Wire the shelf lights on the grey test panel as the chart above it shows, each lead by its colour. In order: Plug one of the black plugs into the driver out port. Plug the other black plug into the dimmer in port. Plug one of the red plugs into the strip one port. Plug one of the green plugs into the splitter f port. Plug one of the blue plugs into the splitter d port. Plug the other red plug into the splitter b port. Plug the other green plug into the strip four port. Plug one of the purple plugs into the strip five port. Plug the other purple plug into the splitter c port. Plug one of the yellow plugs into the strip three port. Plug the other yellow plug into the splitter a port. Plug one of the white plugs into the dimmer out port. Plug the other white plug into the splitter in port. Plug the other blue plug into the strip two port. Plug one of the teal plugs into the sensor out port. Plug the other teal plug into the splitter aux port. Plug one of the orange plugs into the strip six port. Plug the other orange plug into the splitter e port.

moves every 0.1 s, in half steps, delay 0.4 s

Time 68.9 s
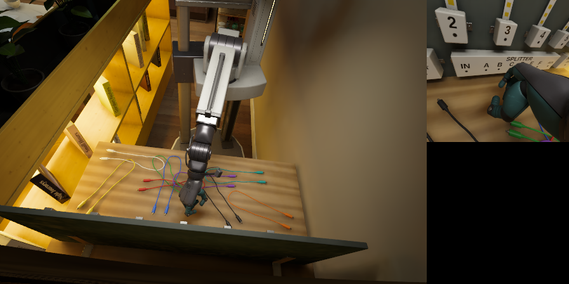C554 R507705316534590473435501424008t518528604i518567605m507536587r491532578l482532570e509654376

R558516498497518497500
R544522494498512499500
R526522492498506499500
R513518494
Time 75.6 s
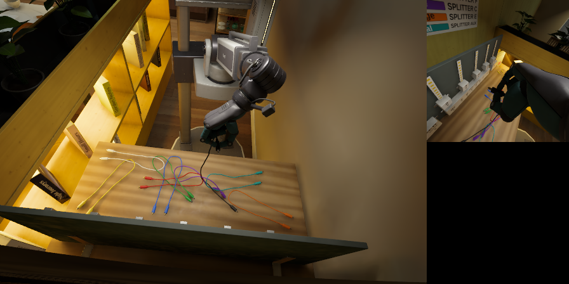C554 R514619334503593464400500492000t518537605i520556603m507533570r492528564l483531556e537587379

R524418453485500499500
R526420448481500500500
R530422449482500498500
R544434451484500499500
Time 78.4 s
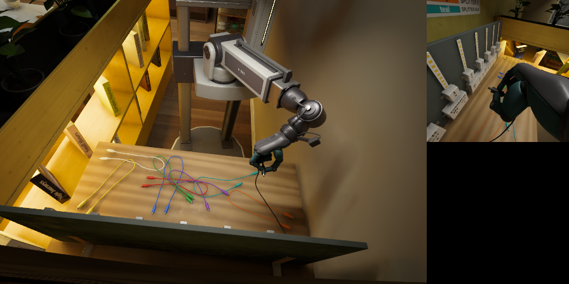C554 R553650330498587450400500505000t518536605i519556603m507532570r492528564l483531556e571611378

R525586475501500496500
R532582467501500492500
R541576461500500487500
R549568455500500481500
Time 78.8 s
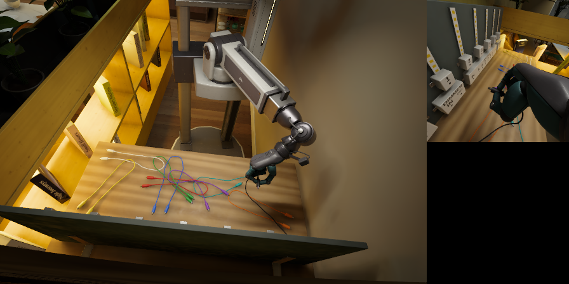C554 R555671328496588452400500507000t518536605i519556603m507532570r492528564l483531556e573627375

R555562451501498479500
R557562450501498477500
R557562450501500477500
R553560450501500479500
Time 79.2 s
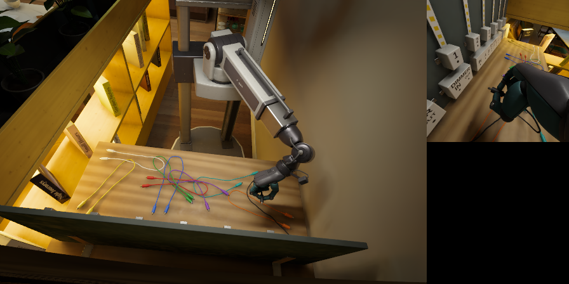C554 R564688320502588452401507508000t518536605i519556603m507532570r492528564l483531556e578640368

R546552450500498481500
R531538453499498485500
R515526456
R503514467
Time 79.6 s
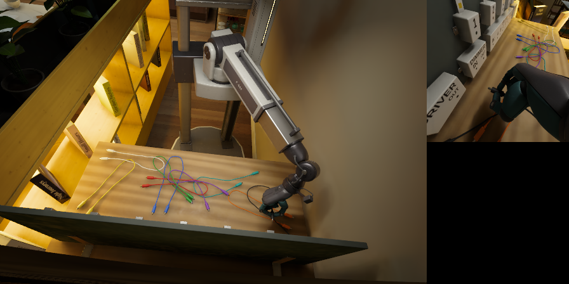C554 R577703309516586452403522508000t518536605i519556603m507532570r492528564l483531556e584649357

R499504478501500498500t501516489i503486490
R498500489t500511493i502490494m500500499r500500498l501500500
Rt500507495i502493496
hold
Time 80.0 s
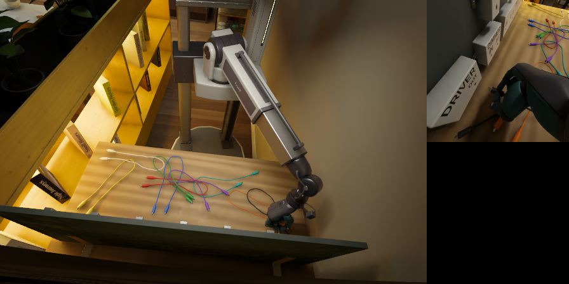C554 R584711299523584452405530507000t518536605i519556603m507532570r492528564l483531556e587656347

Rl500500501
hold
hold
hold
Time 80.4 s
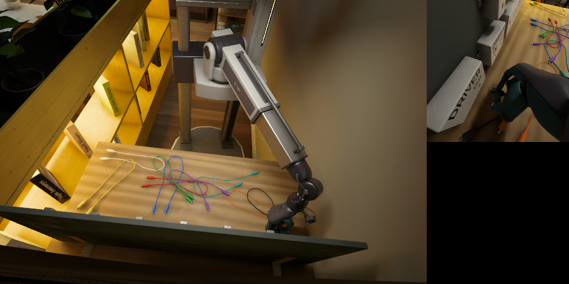C554 R584711297524584452405531507000t517536605i521557603m507532569r492528564l484531556e587657344

hold
R499500491500504500500
R497502484503508499500t502509494i500491494m500500501
R496502482503506499500
R497502484502504501500i499491494
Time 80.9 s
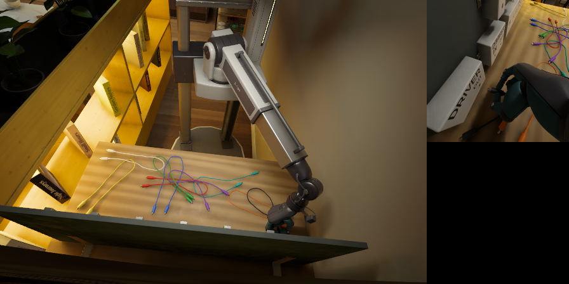C554 R584711297524584452405531507000t517536605i522557603m507532569r492528564l483531556e587657344

R497500484t502510493
R497500484
R497500484
R496500486
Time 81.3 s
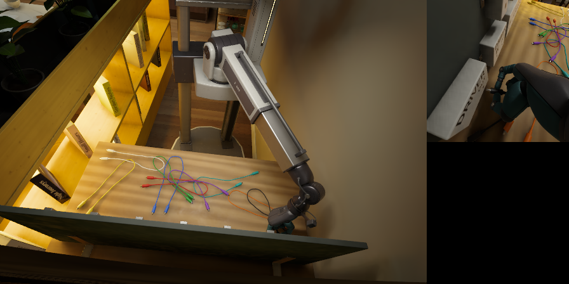C554 R583711294522585452406531511000t517536605i526555602m507532570r492528564l483531556e588657341

Rt505511492i496491495
R497500495t506513491i496489493
Rt506515489i498487491
Rt505517487i503485489
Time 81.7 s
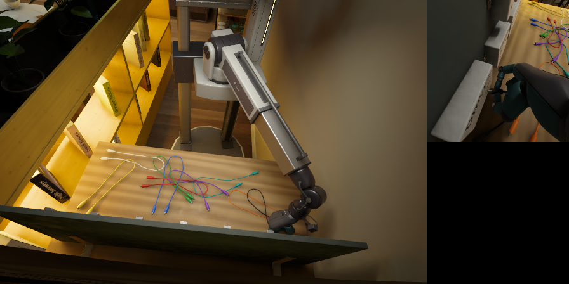C554 R583711292521585452406531512000t516537605i526555602m507532570r492528564l483531556e588657337

Rt504520484i504484487
Rt503522482i504482486
Ri504483487
R499500497t502521483
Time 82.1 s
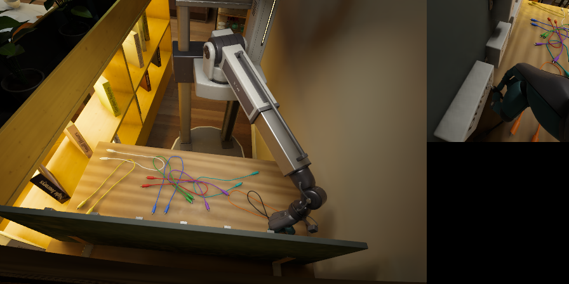C554 R583711291521585452406531512000t519536606i519556603m507532570r492528564l483531556e588657337

R499498504t502520484i504484488
R497496514
R496490530t501517487i503486491m500500499
R491482546t500513490i502490494l501500500
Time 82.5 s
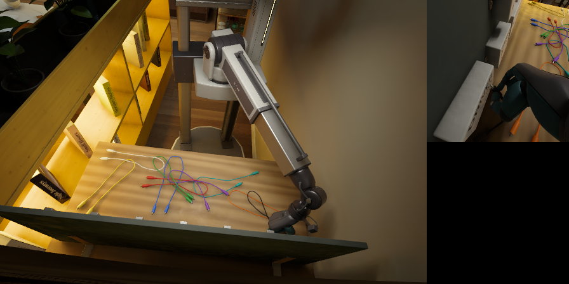C554 R583711291521585452406531512000t520536606i519556602m507532570r492528564l483531556e588657337

R480468552499500502500t500509493i501494497
R468456550
R457448538501500504500t500508494
R449444525500500506500t500510493i502492495l500500501
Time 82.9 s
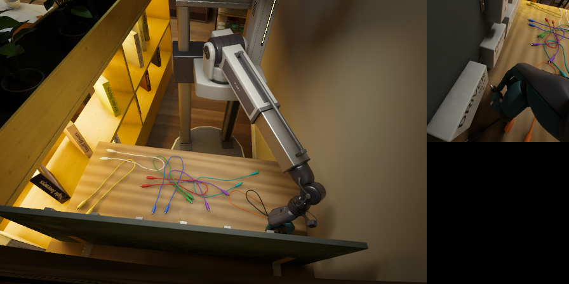C554 R583710296521585452406531512000t520536606i519556602m507532570r492528564l483531556e588656340

R446444516498500506500t500512492i502490494
R442442510498500506500t501514490i503488492
R440442509498500506500t501515489i502487491
R441442507498500506500t501517487i502485489
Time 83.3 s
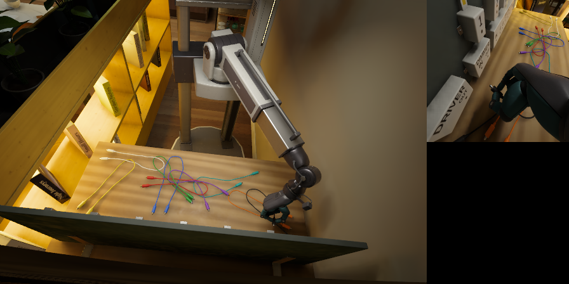C554 R575699306519585452405528512000t520536605i519557603m507532569r492528564l483531556e583648351

R439446507499500508500t501518486
R438448509499500508500
R437448511498500506500
R435448510497500508500
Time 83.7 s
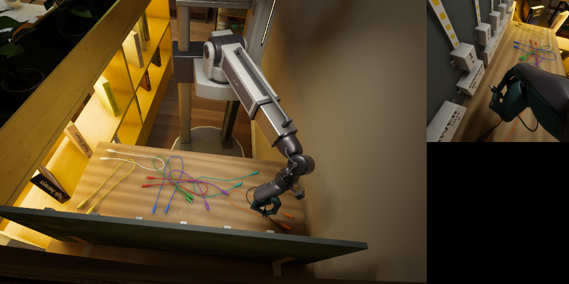C554 R564688308517585451404525511000t520536605i519556603m507532569r492528564l483531556e573638356

R435448510497500508500
R435450510497500508500
R435450510497500508500
R435450512498500506500
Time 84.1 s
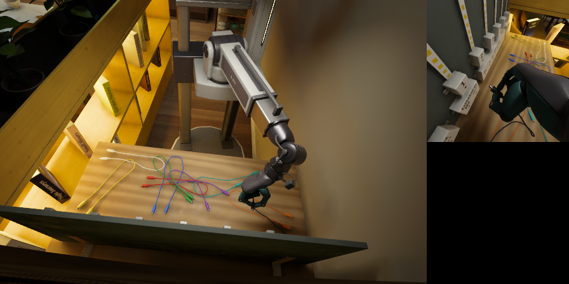C554 R549675311512586450403520510000t520536605i520556603m507532569r492528564l483531556e563629360

R435450512498500506500
R435452512497500508500
R435452512497500508500
R435452512497500508500
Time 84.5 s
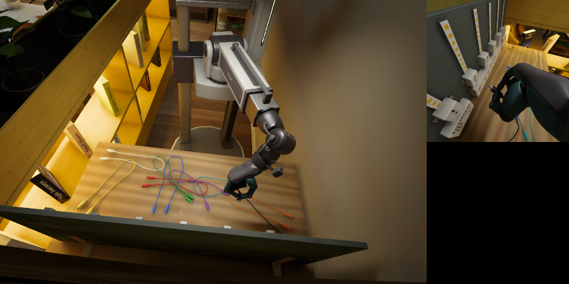C554 R535663314508585448402515510000t520536605i520556603m507532569r492528564l483531556e553621364

R435452512499500508500t501516488i503486491
R435452512499500508500t500515489i502488492
R435452512497500508500t501516488i503486491
R435454512497500508500t501518486i504485489
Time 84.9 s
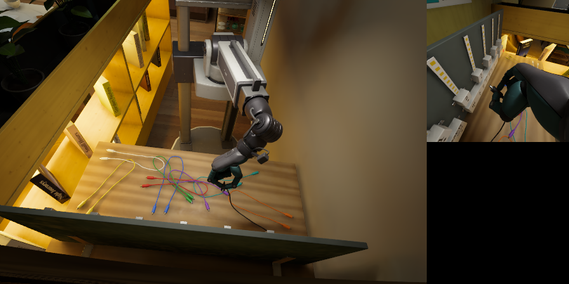C554 R520652317504585447401511509000t520536605i520556603m507532569r492528564l483531556e543613368

R435454510497500508500t501516487i503486490
R435452510498500506500t501518486i504485489
R435456510498498506500
R441460507496498505500
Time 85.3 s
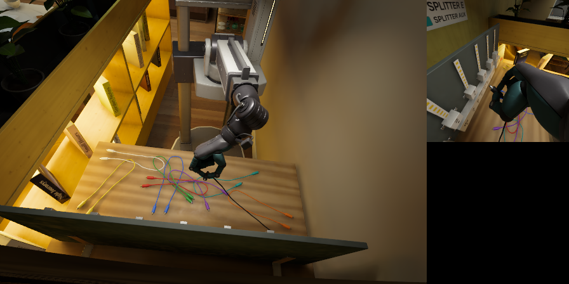C554 R506641320500584446400505508000t519536605i519556603m507532569r492528564l483531556e533606371

R451468507t500516487i503486490
R463474504t500515489i503488492
R477484501t499510492i502492495l501500500
R485490499499502502500t499508493i501493496
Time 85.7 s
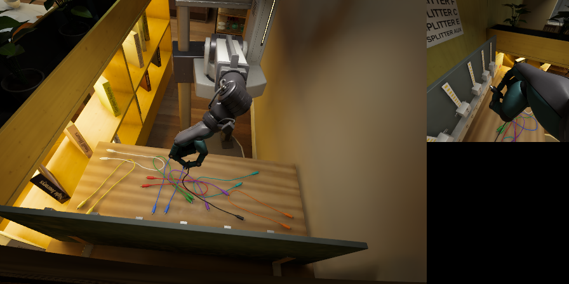C554 R492631323497583445400501507000t519536605i519556603m507532569r492528564l483531556e523599375

hold
R499500497t500508494l500500501
Rt500508494
hold
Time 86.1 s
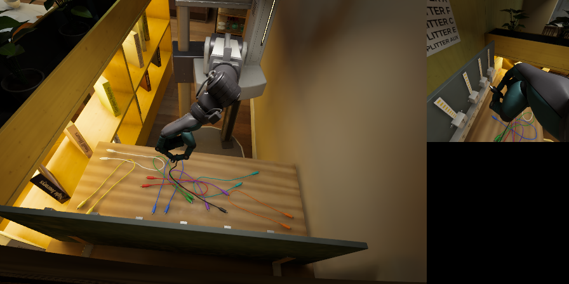C554 R485626324497583444400501507000t519536605i520557603m507532569r492528564l483531556e516595376

hold
hold
hold
hold
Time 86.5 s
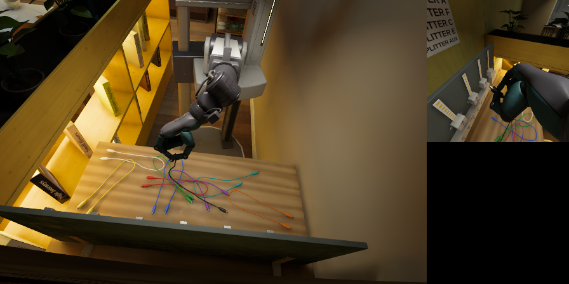C554 R484626324496583444400500508000t518536605i519557603m507532569r492528563l483531556e516595376

hold
hold
hold
hold
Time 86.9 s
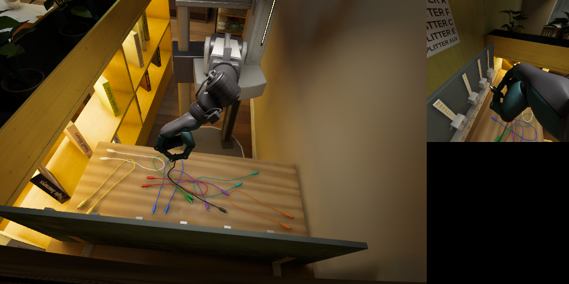C554 R484626324496583444400500508000t518536605i519557603m507532569r492528563l483531556e516595376

R503508497t499507495l501500501
R506520496t499506495i501494496
R509536492503500499500
R511550491504500499500t500505496i501494497
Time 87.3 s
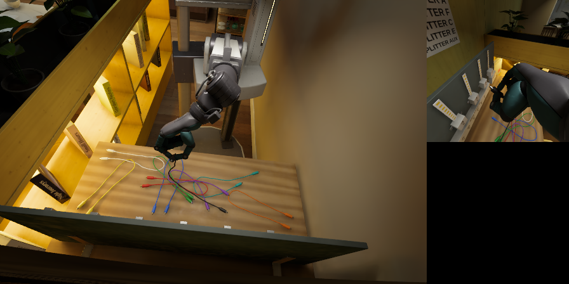C554 R484626324496583444400500508000t518536605i519557603m507532569r492528563l483531556e516595376

R516566489506498500500
R520578486506498500500
R518582483506496500500i501494496
R514584484507494498500t500506496i501493496m500500501
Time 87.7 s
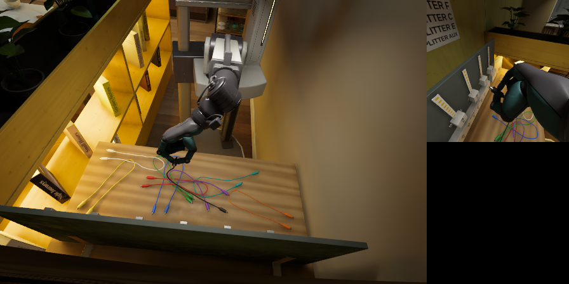C554 R486632323496583445400500508000t517536605i519557603m507532569r492528564l483531556e517598376

R513584486507492498500t501507495i502492495
R514582484506492500500t501508494i502491494
R513582486506492500500t501510493i502490493
R515584486507492498500i502489493
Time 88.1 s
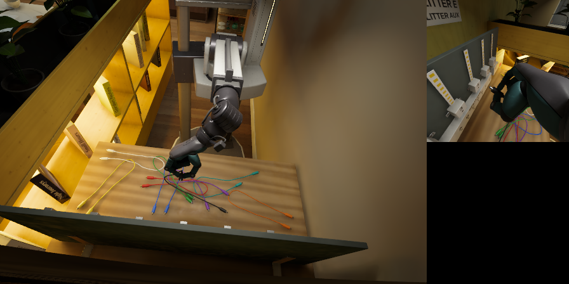C554 R490649320497586449400500505000t517536605i519557603m507532569r492528564l483531556e520610373

R515584488504492499500
R515584488504490499500t500511493i500490494
R515584488506490500500
R513582487506492500500
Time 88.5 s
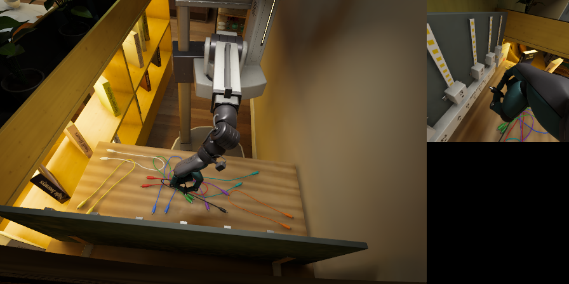C554 R493667317500588453400500499000t518536605i521557603m507532570r492528564l483531556e521624370

R512582489506492500500
R514584490504492499500
R514584490504492499500
R512582489506492500500
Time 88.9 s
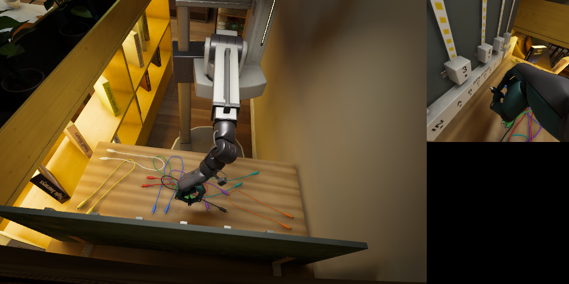C554 R497686315503590456400500492000t517536605i519557603m507532570r492528564l483531556e522638367

R511580493504492499500
R508576494502494501500
R506562496502496501500
R503548497
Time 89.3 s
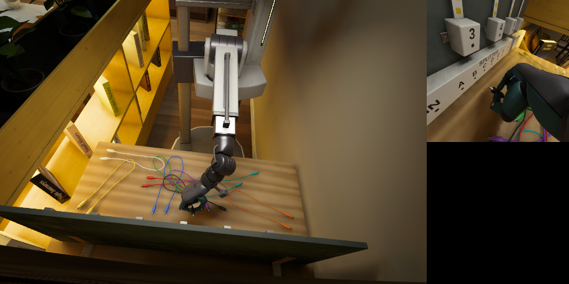C554 R500705313506591460401500486000t517536605i519557603m507532570r492528564l483531556e524653365

R500534500t501509493i502491494
R498520499t501505496i501494497m500500499
Rt500504496i500495497
Rt500504497
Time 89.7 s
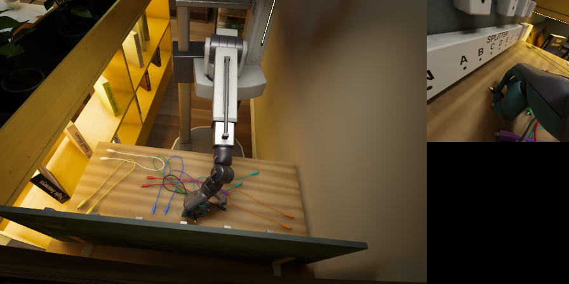C554 R501720312507592461402500482000t517536605i519557603m507532570r492528564l483531556e525666363

R501504498t500505496i501494496
Rt500506496i501493496m500500501
Rt500505497i501494497
Rt500502499i500498499m500500501r500500499
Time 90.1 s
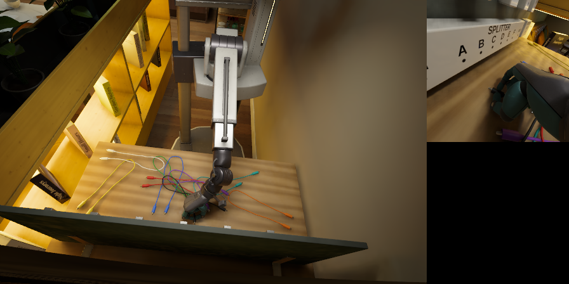C554 R501724312507592461402500482000t518536605i519557603m507532569r492528564l483531556e524670363

Rt500499500i500500501m500500499r500500501l500500501
Ri500501500m500500499r499500500l499500500
Rt500498500r500500499l500500499
Rt500498500i500502500r500500499l501500500
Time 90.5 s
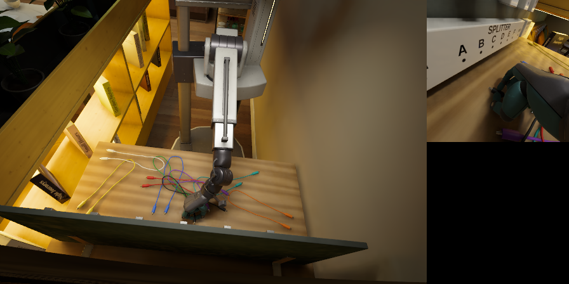C554 R501724312507592461402500482000t518537604i519557603m507532570r492528564l483531556e524670363

Rt500496501i499504501l501500500
Rt500493500i498509502m500500504r500500503l501499504
Rt500494501i498509503m500501506r499501506l500500504
Rt500497499i499505501m500502512l499501507
Rm500502508r499502509l500501506
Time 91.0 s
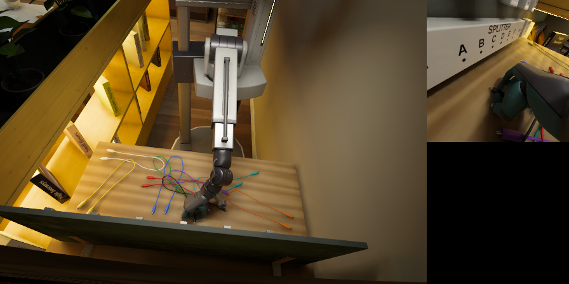C554 R501724312507592462402500482000t518535604i519558602m507532569r492528564l482531556e525670363

R498502499496500499500l500501509
R498506499491500497500m499501503r500502506l500501507
R500508500488500498500m499501503r500501503l500501505
R501510498490500499500i500500501r500501502
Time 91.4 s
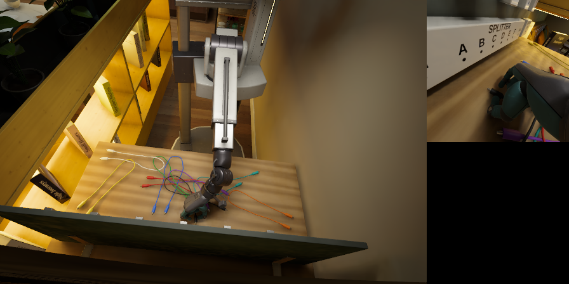C554 R501724312507592462402500482007t518528605i518567605m507533575r492529569l482531560e525671363

R501510498494500498500m500501503l500501502
Rt499500501i500500502m500501503
Rm500501503
Rm500501503l500500501
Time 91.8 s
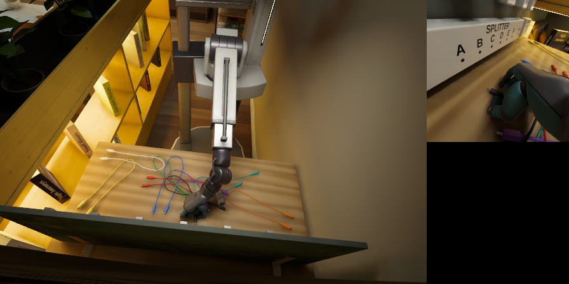C554 R501725312508590456402500482007t518529604i518567604m506534582r492531577l482532568e524672365

Ri499501503
Rt498502501i499500502
Rt499505500i500496501
Ri500496500
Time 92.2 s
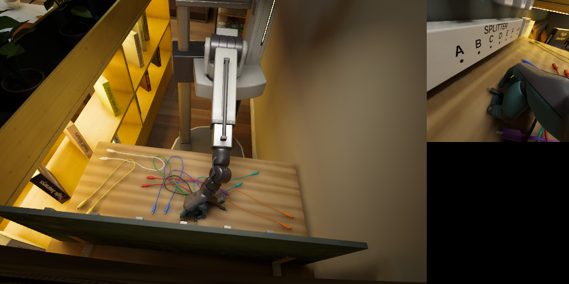C554 R501725312508588454402500482007t518529604i518566604m506535585r491532578l482532570e524673366

Ri500496500
Ri500496500
Ri500496500
Rt499502501i500496500
